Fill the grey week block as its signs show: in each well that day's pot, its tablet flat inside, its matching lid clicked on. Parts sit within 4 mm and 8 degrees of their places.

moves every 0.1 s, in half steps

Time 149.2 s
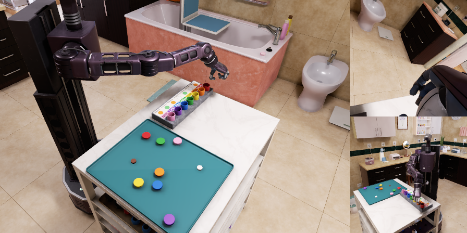C542 R558674516500600500599500513019t513517591i514562591m505537562r492534555l482533550e477629478

R497500501
hold
hold
R494500486500502500500
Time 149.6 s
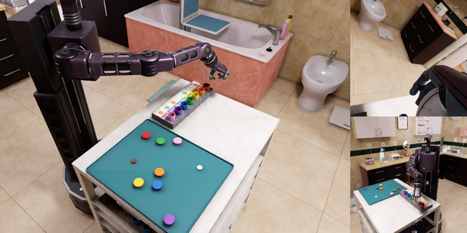C542 R558674516500600500599500513019t513517591i514562591m505537562r492534555l482533550e477629477

R490500468500504500500
R483502442500506500500
R477504423500508500500
R473506405500510500500
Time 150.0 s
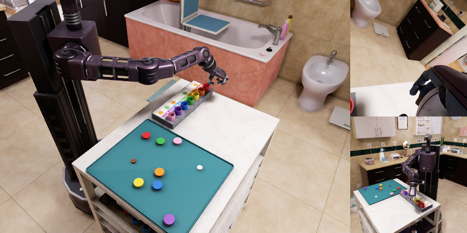C542 R555674504501600500600499509019t513517591i514562591m505537562r492534555l482533550e477629464

R471504395500510500500
R469504390500512500500
R467506389499512502500e469508403
R468506391501512503500e462508408
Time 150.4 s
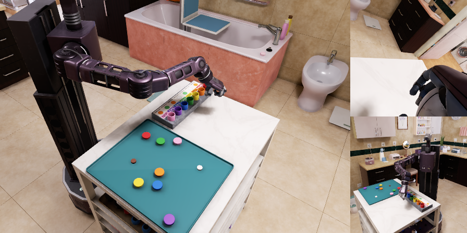C542 R549676482500600500600500501019t513517591i514562591m505537562r492534555l482533550e472630442

R469506390500510500500e459508414
R469506390500510500500
R468506391499512502500
R468504391499512502500
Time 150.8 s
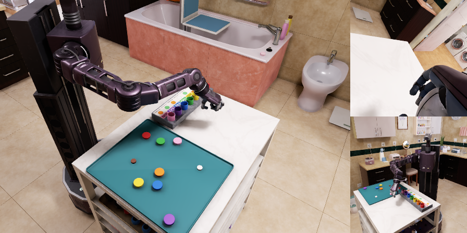C542 R544677460500600500600500493019t513517591i514562591m505537562r492534555l482533550e464631426

R468504391500512500500
R469504390500512500500
R469506390500512500500
R471506391499512502500
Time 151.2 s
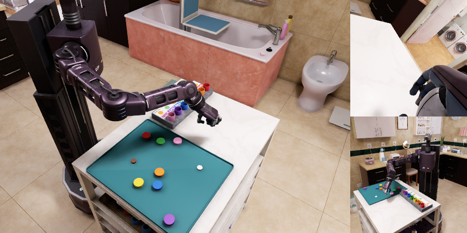C542 R538678438500600500599500485019t513517591i514562591m505537562r492534555l482533550e454631414

R470506392500512500500
R469504390500512500500
R468506391500512500500
R470514392499512502500
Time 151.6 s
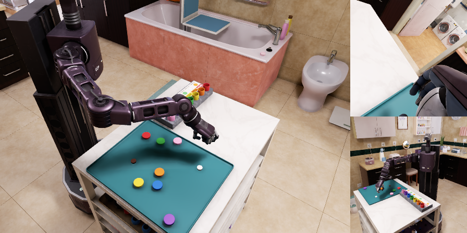C542 R533680416500600500597500477019t513517591i514562591m505537562r492534555l482533550e445631406

R471526399498510499500
R476542420498510499500
R483554446500508500500
R491550473500506500500
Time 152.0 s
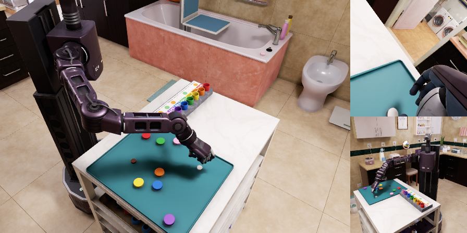C542 R529689401500600501596500471019t513517591i514562591m505537562r492534555l482533550e440634403

R496538491
R499520502498502499500
hold
hold
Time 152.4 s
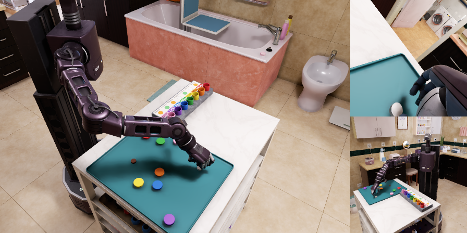C542 R529693401500600500595500470019t513517591i514562591m505537562r492534555l482533550e440636404

R499498502
hold
R499508502
R499526502
R499538502
R497536501
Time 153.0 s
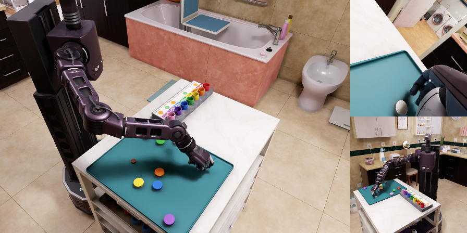C542 R529697401500600500595500470019t513517591i514562591m505537562r492534555l482533550e441638405

R499522502
hold
hold
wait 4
R498496504
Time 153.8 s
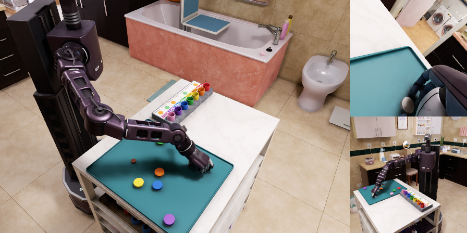C542 R529700401500600500595500470019t513517591i514562591m505537562r492534555l482533550e441639405

hold
hold
hold
R497500501t501505500i500495500
R497502501
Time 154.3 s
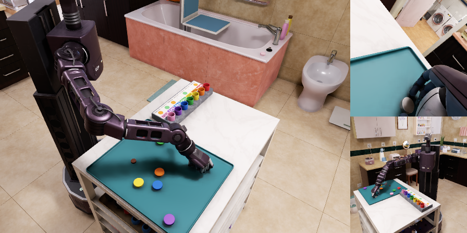C542 R529700401500600500595500470016t514519591i514559591m505537562r492534555l482533550e441639405

hold
Ri500495501
Rt500501500
Rt500502500i500495500
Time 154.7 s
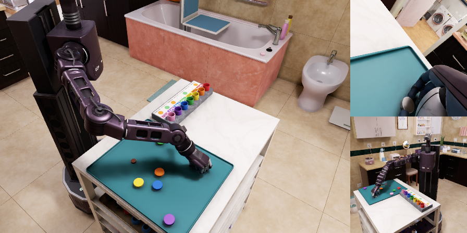C542 R529700401500600500595500470010t514522591i514554592m505537562r492534555l482533550e441639405

Rt500503500
Rt500501499i500497498
Rt500503498i501496497m500500498r500500498l500500498
R499496502i501496498m500500497
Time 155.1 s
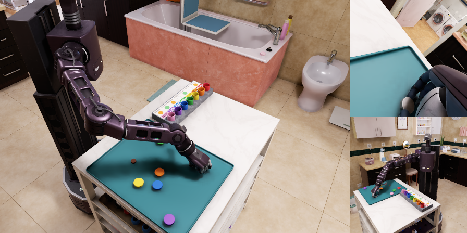C542 R529700401500600500595500470009t514523590i515553591m505537561r492534554l482533549e441639405

R499482502t501504499i501495499r500500497l501500498
R500464504m500500497l501501498
R500440513500498500500r500500498
R500426527499496502500t500504498m500500497r500500498l500500498
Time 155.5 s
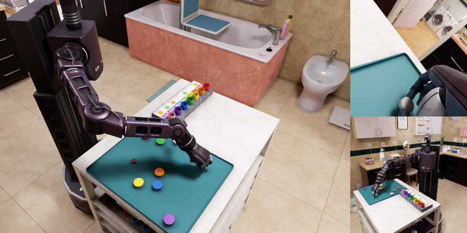C542 R529692402500600500596500471008t515523591i515552592m505537557r492534552l482534546e440637404

R504424554500494500500
R507434582500492500500m500500498r500500498l500500498
R509456604500492500500
R508474615500492500500
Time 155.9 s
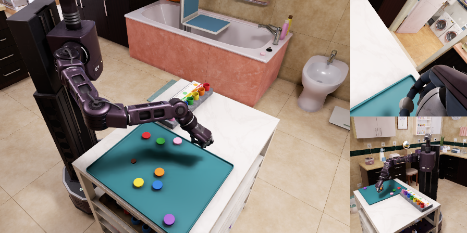C542 R530681418500600500597500476008t515524591i515553592m506537555r492534549l482534544e442632404

R509488617502494501500m500501499r500501499
R508496619502494501500
R510498620500492500500
R508500619500492500500e549500541
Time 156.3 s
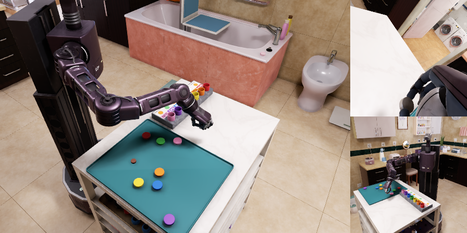C542 R532681441500600500598500480009t515524591i515553592m505538554r492534549l482534544e449633410

R508498619500492500500r499501499e548496543
R508498619500492500500
R508498619500492500500
R509498617500494500500
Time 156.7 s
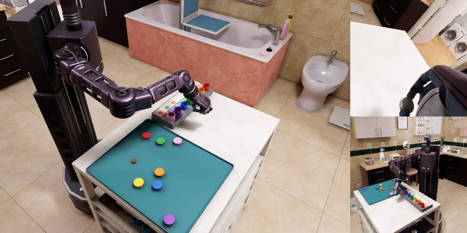C542 R534681464500600500599500485009t515524591i515553592m505538554r491535548l482534544e459633420

R508500619500494500500e552494570
R509498617500492500500e550484573
R508498619500492500500e545478575
R509498617500492500500e543480583
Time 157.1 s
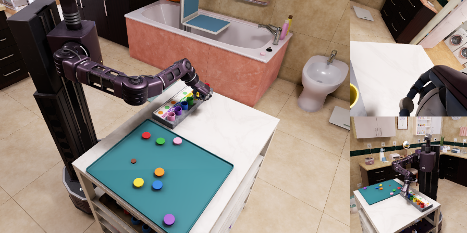C542 R536681487499600500599501490009t515524591i515553592m505538554r491535548l482534544e469631434

R509498617500492500500e538488587
R510500616501494498500e534494592
R508506603501494498500e525504583
R505510586500494500500
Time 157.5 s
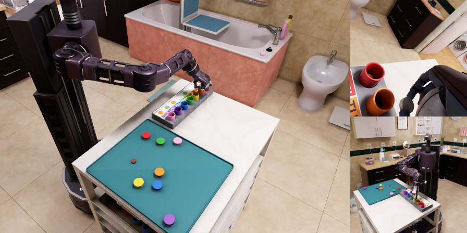C542 R538681508500600500600500494009t515524591i515553592m505538554r491535548l482534544e475629451

R501520555500496500500
R499526524
R499520506
hold
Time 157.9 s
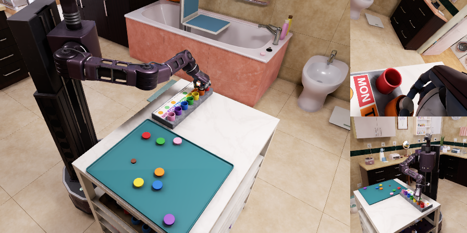C542 R538685513500600500600500495009t515524591i515553592m505538554r491535548l482534544e476632457

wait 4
R497500501
hold
hold
R497498501t500502499i500497499
R497496501t500501500i500499500
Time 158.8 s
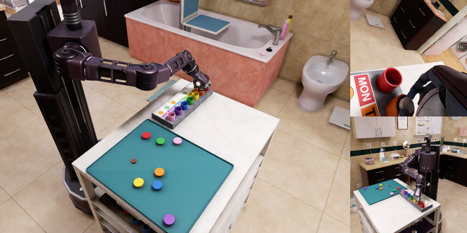C542 R538685512500600500600500495009t515524591i515553592m505538554r491535548l482534544e476632457

Rt500498500i500502500
R499494502t500495501i500504499
R500478500t499491500i499509499m500500502r500500501l500500501
R505458498t499494499m500499504l500498502
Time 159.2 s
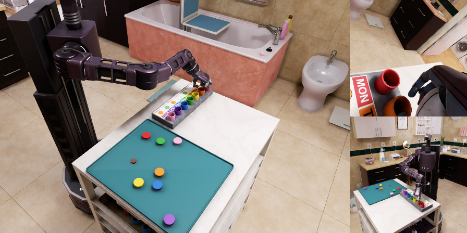C542 R538683512500600500600500495019t514517591i514560592m505538555r491535549l482534544e476631457

R523442482t499498499i499504500m500500505r500499505l500499504
R543444468m500500505
R552462460m500500504l501500503
R551484463t500501500r500500502
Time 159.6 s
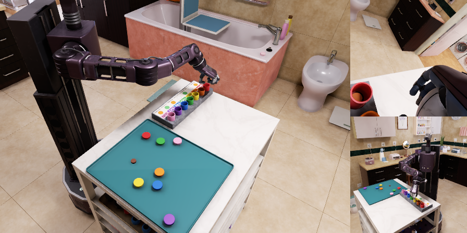C542 R546674506499600500600501495020t513516590i514562592m505537561r491534553l482533549e476626457

R533496476r500500502
Rl500500501
hold
Rr500500501
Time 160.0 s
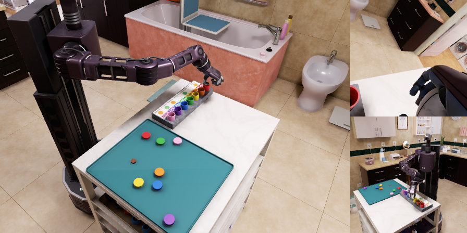C542 R549674504500600500600500495019t514517590i514562592m505537562r491534555l482533550e476626458

R497498501
Rt500500501i500501501m500500501
Rt501496507i500507508m499500510
Rt501486513i501517513m498511529
Rt499477512i504522510m499537540
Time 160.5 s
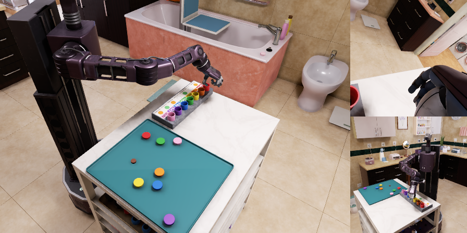C542 R549674504500600500600500495037t514508601i514575603m504541583r491534555l482533550e476626458

Rt499478506i506518504m501549531
Rt499486500m501535513
Ri503503499m501522501
hold
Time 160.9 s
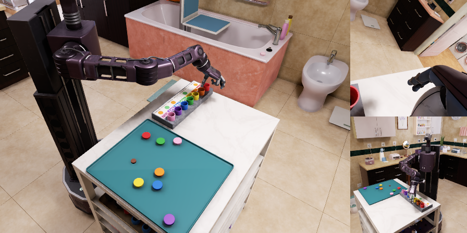C542 R549674504500600500600500495080t513490604i519587605m505587606r491534555l482533550e476626458

hold
R494500486500502500500t499511501i500490500m500489500
R486500466500504500500t500515501i500490500
R479500440500508500500i500491499m500489499
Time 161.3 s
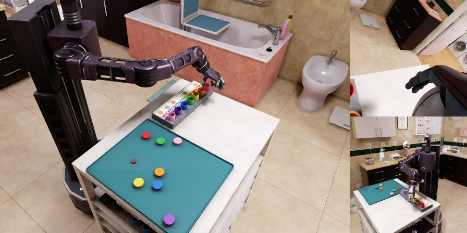C542 R548674500500600500600500494063t513502605i519576606m505579606r491534555l482533550e476626454

R471500420500510500500t500504500i501498500m500496500
R465500401500514500500t500502500
R462502390500516500500i500499500m500497500
R462502386500516500500
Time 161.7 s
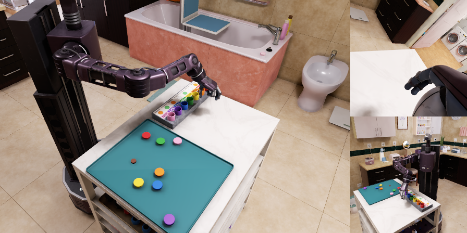C542 R542674480500600501599500484057t513505605i520575606m505575605r491534555l482533550e471625438

R461502383499516502500
R461502383499516502500
R460502385500516500500
R460502385500516500500
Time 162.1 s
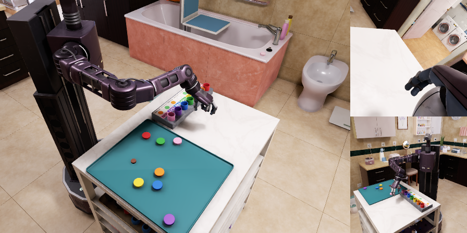C542 R535675457500600501596500474056t513505605i520574605m505574605r491534555l482533550e461625421

R460502385499516502500
R461500383499518502500
R460500385498518499500
R462502386498516499500
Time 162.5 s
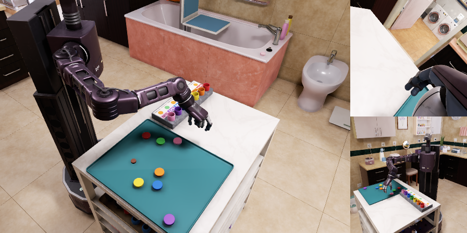C542 R527676433500600500593500462056t513505605i520574605m505574605r491534555l482533550e448625409

R462502386500516500500
R461502383500516500500
R460502385500516500500
R460502385499516502500
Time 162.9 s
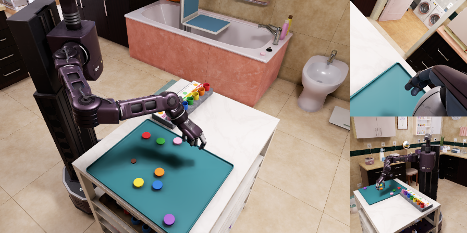C542 R520676410500600501588500453056t513505605i520574605m505574605r491534555l482533550e436626400

R460500385499516502500
R461500383498516499500
R463500384498516499500
R462502386498518499500
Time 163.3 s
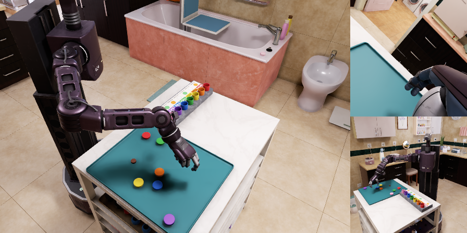C542 R513677387500600500583500444056t513505605i520574605m505574605r491534555l482533550e427626396

R460502385500518500500
R460502385500516500500
R460502385500516500500
R462508386498516499500
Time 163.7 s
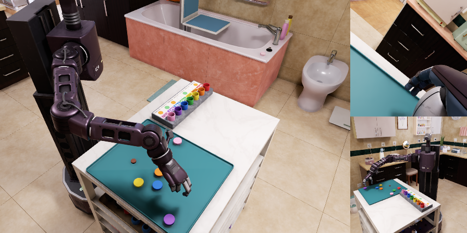C542 R506678364500600501576501435056t513505605i520574605m505574605r491534555l482533550e423627395

R464518391498516499500
R472536411497516501500
R479550440497514501500
R491550470
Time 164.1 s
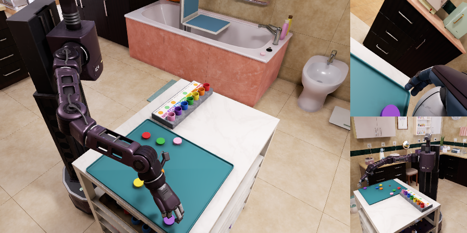C542 R501685348500600500569500428056t513505605i520574605m505574605r491534555l482533550e425629396

R495540488500506500500
R498522499
hold
hold
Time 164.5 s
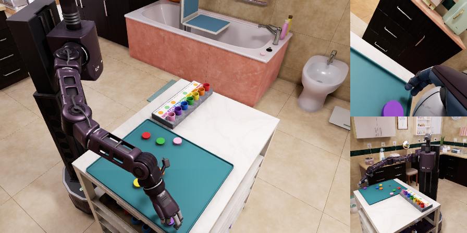C542 R501689347500600500568500426056t513505605i520574605m505574605r491534555l482533550e427632397

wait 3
R500496504
hold
R500498504
hold
hold
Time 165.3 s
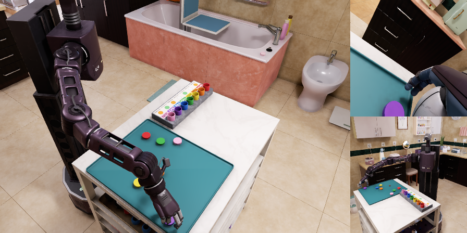C542 R501689347500600500568500426056t513505605i520574605m505574605r491534555l482533550e427632397

R498510504t500504500i500495500m501495500
R497522505498500499500
R498528504t500504500i500495500m500495500
R498526504t499504500i500495500m500495500
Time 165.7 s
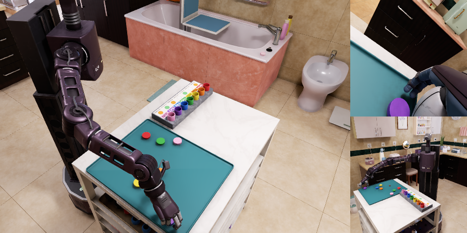C542 R501694347500600500568500426047t513509605i520569605m505568605r491534555l482533550e428633397

R498518504t499504500i500495500m500495500
R498510504t500504500i500495500m500495500
Rt500504500i500495500m500495500
Rt500504500i500495500m500495500
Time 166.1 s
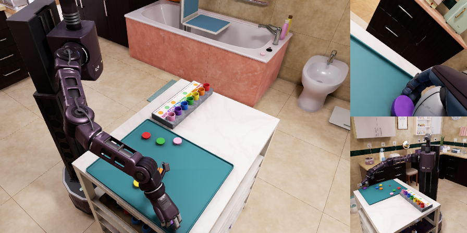C542 R501696348500600500568500426036t513514605i520562605m505562605r491534555l482533550e428634397

R499498502t500504500i500495500m500495500
Rt500505500i500495500m500495500
Rt500499500i500495500m500501500
R498496504t500504499i500498499m500498499
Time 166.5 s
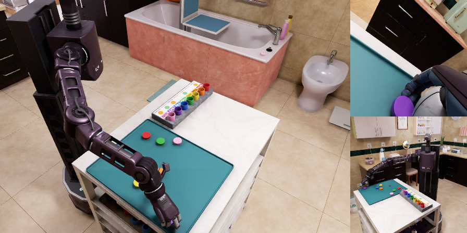C542 R501696347500600500568500426033t512513605i520558606m505560606r491534555l482533550e428634397

R498482504t501510498i500497499m500496498r500500498l500500499
R498464504500498500500t501516497i499495498m500493498l501500498
R500440513500492500500r500500498e480466492
R500426531500488500500i499493498m499493498r500500498l501500498e469460486
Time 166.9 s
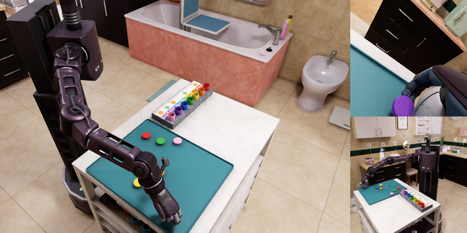C542 R501688349500600500570500429030t512516604i520559605m506560605r492534553l483533548e426631396

R502428562500484500500i499493499r500500498l501500498e456468484
R503440589500482500500r500500498
R506460607500480500500m500493498r500500498l500500498
R507480616500480500500
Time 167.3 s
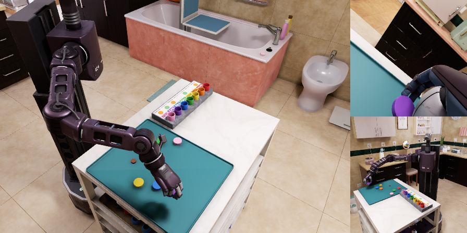C542 R502678366500600499578499437030t512516604i520558605m505559605r492534551l483533546e418626393

R508492619502480501500r500500498l500500498
R509498622502480501500
R507500621502480501500r500501498l500501499
R507502621500480500500
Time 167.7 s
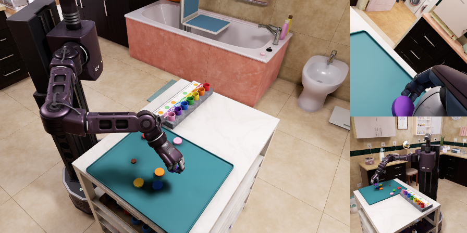C542 R503677389500600499586499448030t512516604i520558605m505559605r492534549l482533544e416626393

R508500619500480500500
R507500621502480501500
R507500621502480501500r500501499l500501499e529498506
R508500619502480501500e534498508
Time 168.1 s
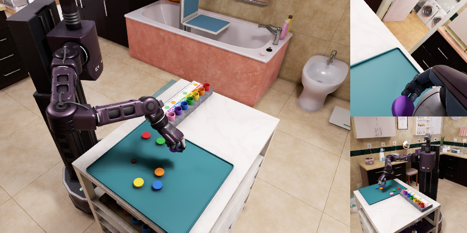C542 R504678412500600499592500460030t512516604i520558605m505559605r492535548l482534543e420627394

R508498619500480500500e544496511
R508500619500480500500
R507500621500480500500
R507500621502480501500
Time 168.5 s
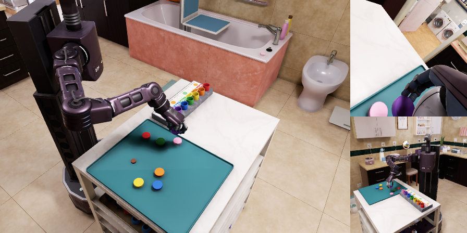C542 R506678435500600499596499473030t512516604i520558605m505559605r492536548l482535543e429626397

R507500621502480501500
R507500618500480500500
R507498618500480500500e572494544
R507498618500480500500
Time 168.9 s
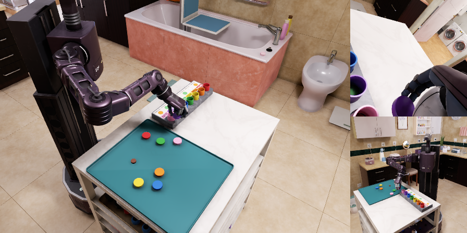C542 R507678458500600500599500486030t512516604i520558605m505559605r492536548l482535543e443627404

R507498605500482500500
R506502589500484500500
R504508558
R501516532502494501500
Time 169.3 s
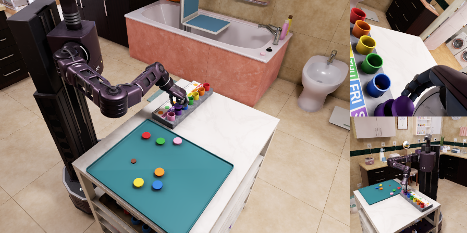C542 R508679473500600499600500495030t512516604i520558605m505559605r492536548l482535543e454627413

R498514512
R497506505501498498500
hold
hold
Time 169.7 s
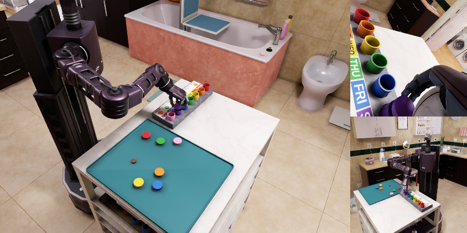C542 R508680474500600500600500496030t512516604i520558605m505559605r492536548l482535543e454628414

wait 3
R498500499
Re507444508
hold
hold
R501500503498500499500
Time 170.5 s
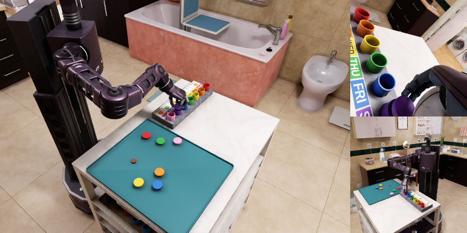C542 R508680474501600500600499496030t512516604i520558605m505559605r492536548l482535543e454628414

R503500504e504492505
R502508505498500499500e506490505
R500514504e504490502
R495514504e504492505
